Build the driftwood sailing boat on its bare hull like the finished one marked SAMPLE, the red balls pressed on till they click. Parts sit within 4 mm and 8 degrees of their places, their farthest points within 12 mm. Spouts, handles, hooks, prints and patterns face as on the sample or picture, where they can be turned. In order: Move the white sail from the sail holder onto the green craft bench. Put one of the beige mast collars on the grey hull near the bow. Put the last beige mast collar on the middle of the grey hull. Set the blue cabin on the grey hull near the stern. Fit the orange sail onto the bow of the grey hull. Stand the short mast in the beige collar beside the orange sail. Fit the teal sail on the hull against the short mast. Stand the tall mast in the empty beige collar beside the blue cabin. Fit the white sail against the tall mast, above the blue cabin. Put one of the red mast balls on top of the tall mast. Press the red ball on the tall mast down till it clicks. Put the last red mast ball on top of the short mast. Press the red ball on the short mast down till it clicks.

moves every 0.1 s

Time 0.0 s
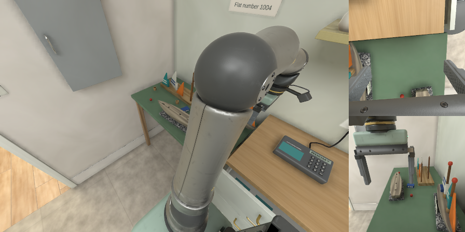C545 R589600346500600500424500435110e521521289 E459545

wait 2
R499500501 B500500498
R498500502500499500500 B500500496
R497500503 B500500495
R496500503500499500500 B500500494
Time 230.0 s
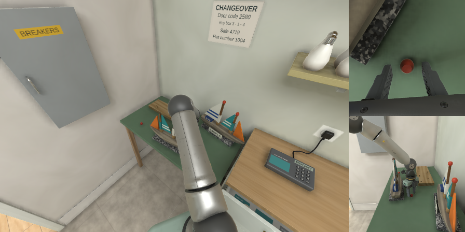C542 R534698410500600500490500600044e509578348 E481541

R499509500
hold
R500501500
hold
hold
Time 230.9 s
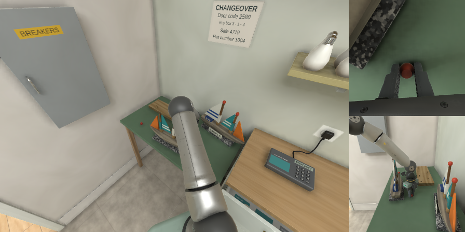C542 R534700409500600500490500600021e509579349 E481541

R500500500500500500490
R500500500500500500490
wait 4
R500494500
R500486500
R499473500
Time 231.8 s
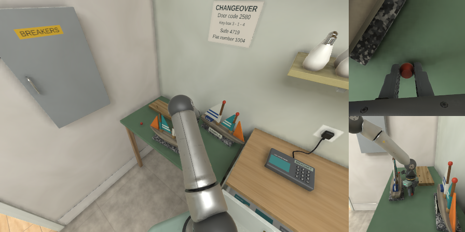C542 R534696409500600500490500600021e509577348 E481541

R498462500500501500500
R497454498500502500500
R496449498500503500500
R494447498500503500500
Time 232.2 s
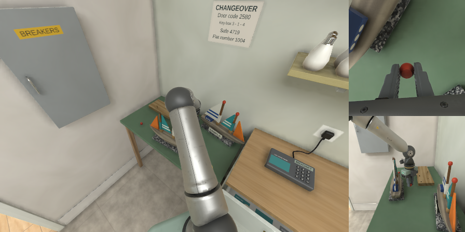C542 R533674409500600501494499600021e507565341 E481541

R492447497499503500500
R489448496499503500500
R486449495500503500500
R483450493500504499500
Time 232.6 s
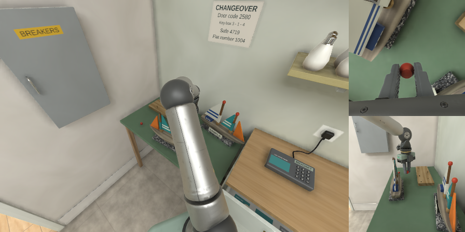C542 R527651407500600501499499600021e504553331 E481541

R480451493500504499500e489481476
R476453492500503500500e490483477
R474455491499503500500
R472458489499503500500
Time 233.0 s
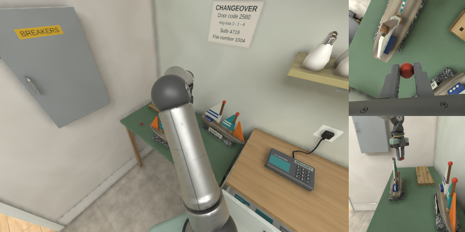C542 R518633404501600500504500600021e500545320 E481541

R469463489500502500500
R471472490500502500500
R475481491
R482494494
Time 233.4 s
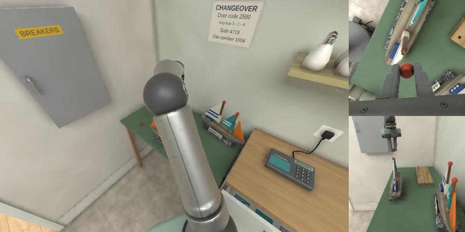C542 R504619399501600500507500600021e497540311 E481541

R489505496500501501500
R495510499
R498510500500500500500
R500507500
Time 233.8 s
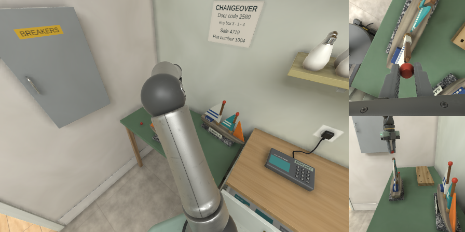C542 R502623398500600500507500600021e496540311 E481541

hold
R500500500
hold
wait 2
R500505500
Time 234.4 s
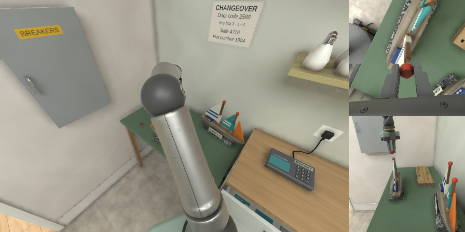C542 R502623398500600500507500600021e496540311 E481541

R500511501
R501512501
R501510500
R500506500
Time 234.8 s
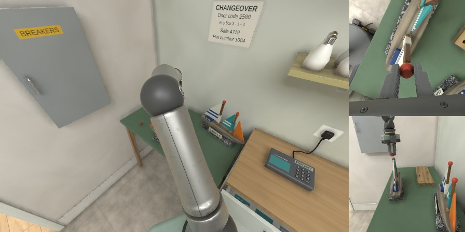C542 R502627398500600500507500600021e495541312 E481541

hold
hold
hold
R500502500
R500504500
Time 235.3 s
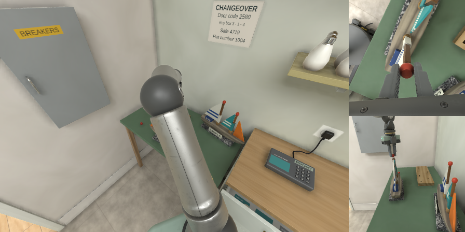C542 R502629398500600500507500600021e495542313 E481541

R499505500
R498505501
hold
hold
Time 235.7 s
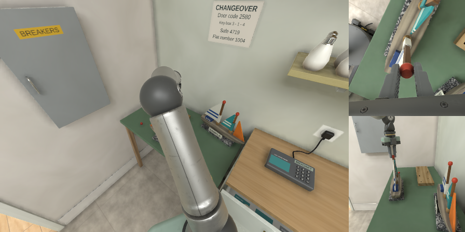C542 R502630399500600500507500600021e495542313 E481541

hold
R500500500500500500513
hold
hold
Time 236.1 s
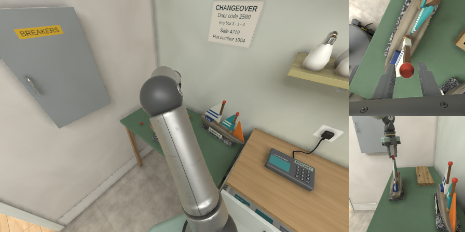C542 R502630399500600500507500600034e495542313 E481541

hold
R500499500
R500494500
R500489500
R500488500
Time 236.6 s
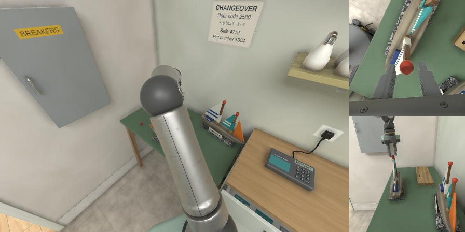C542 R502627399500600500507500600034e495542313 E481541

R500489500
hold
R500498500
hold
hold
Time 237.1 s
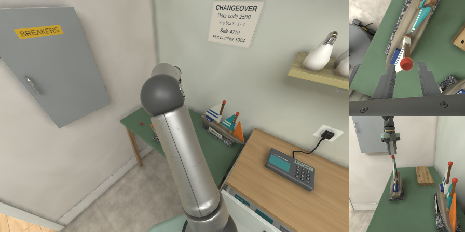C542 R502625399500600500507500600034e496541312 E481541

R501501500500500500466
hold
R500502499
R500503499
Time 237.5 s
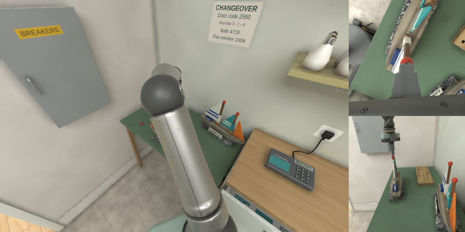C542 R502625398500600500507500600000e496541312 E481541

R500503500
R500503500
R500503500
hold
R500503500
hold
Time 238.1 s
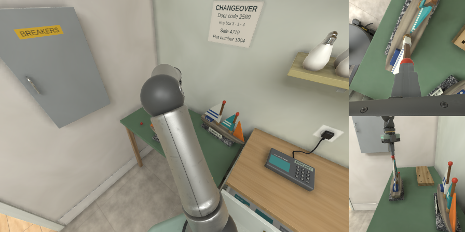C541 R502626399500600500507500600000e496541312 E481541

hold
R500504500
hold
hold
R500504500
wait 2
R500500500
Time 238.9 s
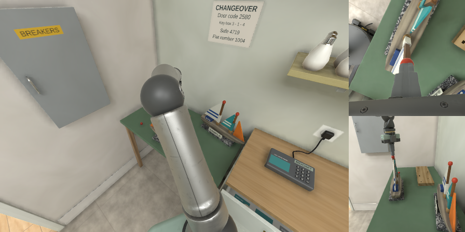C541 R502627399500600500507500600000e496541312 E481541

R500497500
hold
R500498500
hold
hold
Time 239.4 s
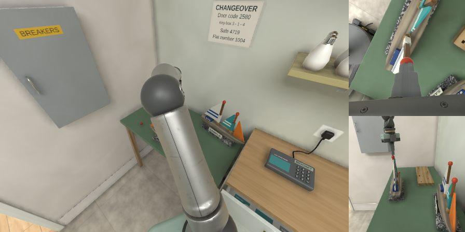C542 R502626398500600500507500600000e496541312 E481541

R499494500500499500540
R497489502500497499540
R490488508500494498540
R481491515500490497514
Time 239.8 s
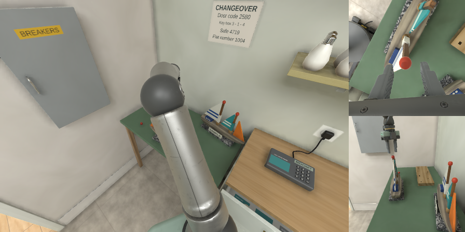C541 R500622400502600500502500600040e495542312 E481541

R471499522500485496500
R464507527501480495500
R461515529502476494500
R462519529502474493500
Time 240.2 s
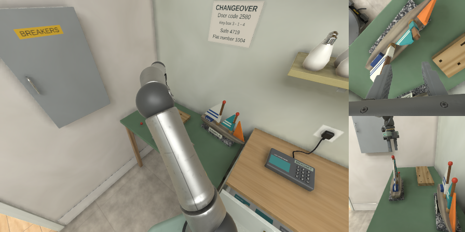C542 R485624411509600503473500596044e489551321 E481541

R463521530503472492500
R463523530505470493500
R463525529506468494500
R464526529507467494500
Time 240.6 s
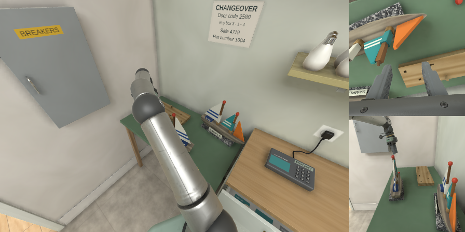C541 R468634425516597515433500574044e482566329 E481541

R465527529508467494500
R465529528508467495500
R465531527509468497500
R466533526509468498500
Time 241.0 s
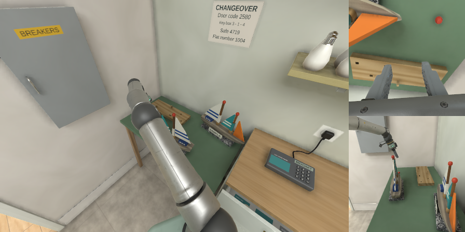C542 R453648437511593534405500532044e478577334 E481541

R468536524509469499500
R470539523509470500500
R473542520509471501500
R476543517508473502500
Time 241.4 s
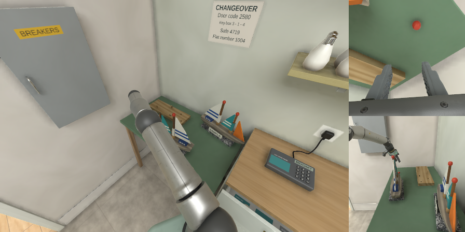C542 R439665447493588547401500486044e478589340 E481541

R481545512507477502500
R486545509506481502500
R491539505504486502500
R496531503503491502500
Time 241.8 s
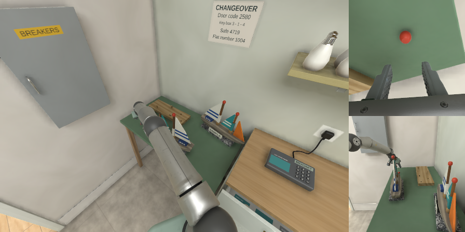C542 R433682451478584550409501459044e483603346 E481541

R498521501502495501500
R500513500
hold
R500502499
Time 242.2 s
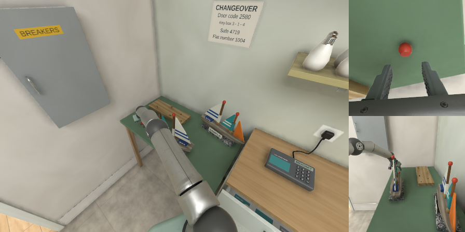C542 R432690451474583550412501453044e484607347 E481541

hold
R500500500
hold
hold
R500505500
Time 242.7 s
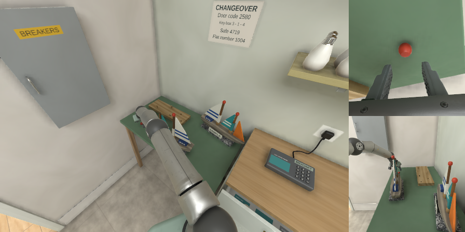C542 R432690451474583550411500454044e484607347 E481541

R500509500
R500515501499500500500
R501517501
R501515500
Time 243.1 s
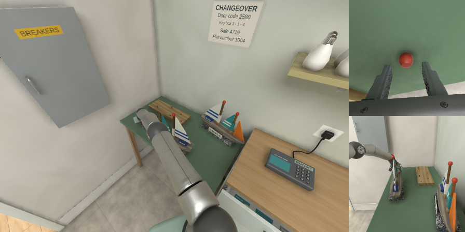C542 R432696451474583549411500454044e484613347 E481541

R500509500
hold
hold
R500500500
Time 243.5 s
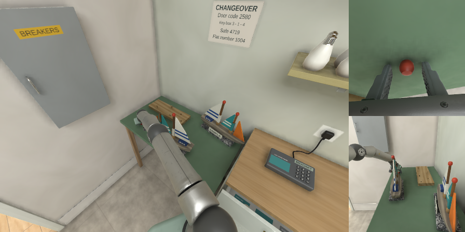C542 R432699452474583549411500454044e484615348 E481541

hold
R500501500500500500460
R500500500500500500460
R500500500500500500464
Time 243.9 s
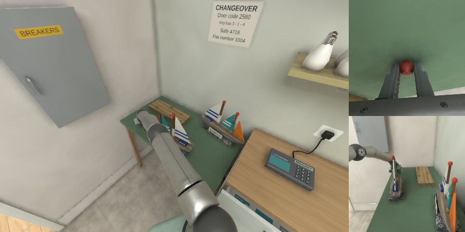C542 R432699452474583549411500454021e484615348 E481541

hold
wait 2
R500494500
R501485499
R505473496
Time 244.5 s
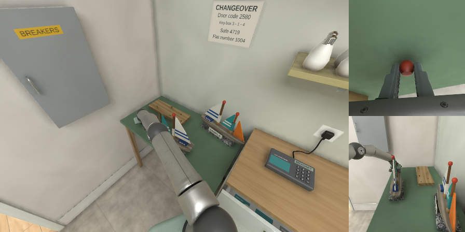C542 R432696451474583549411500454021e484612347 E481541

R510463493500501500500
R516456488500502500500e502441489
R521455483500503500500
R525455480499503500500
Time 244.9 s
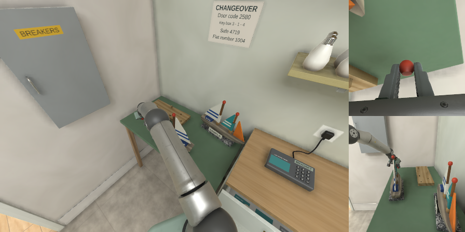C542 R439678446475583551410500456021e486587343 E481541

R527457480499503500500
R527458479500504500500
R528458478500504499500
R529459478499504499500
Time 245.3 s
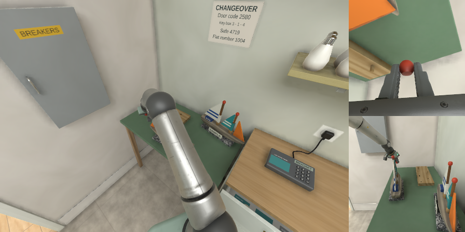C542 R450661438477582552408500460021e492563334 E481541

R530460478499504500500
R530461477500503500500
R531461477500503500500
R531463478499503500500
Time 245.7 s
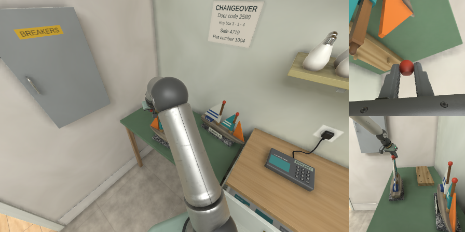C542 R464641426480582553406500466021e500546321 E481541

R530465478499503499500
R527472480
R522479483500501500500
R516491489500501500500
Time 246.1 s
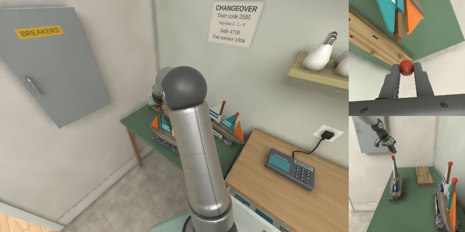C542 R476628417482583553405500469021e508535310 E481541

R510501493
R504508497
R502510499
R500507500
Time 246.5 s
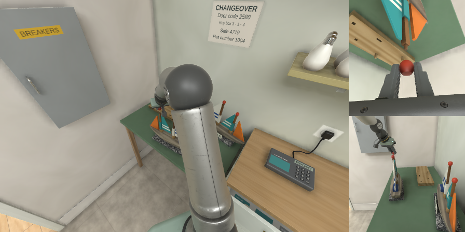C542 R479630415483583553405500469021e509535309 E481541

hold
hold
hold
R499505500
